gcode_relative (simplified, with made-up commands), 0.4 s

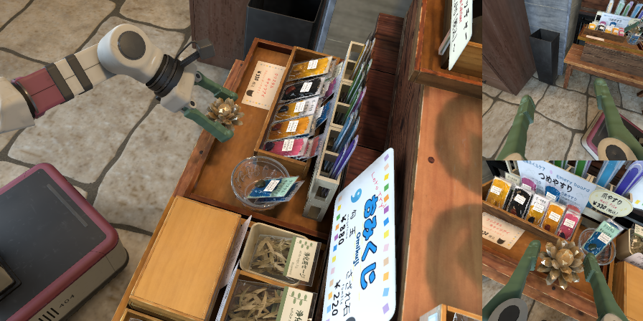R 416 -379 116, 47 -60 -64, -79 -62 0, 73. L 388 301 167, 58 -66 -49, -59 -75 31, 100. Camera 54 -715 706, 43 35 -83, 68 -73 5

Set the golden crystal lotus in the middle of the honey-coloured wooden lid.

T1 G91 G1 X-75.9 Y-41.6 Z15.4 A0.0 B0.1 C-6.2 S65.0
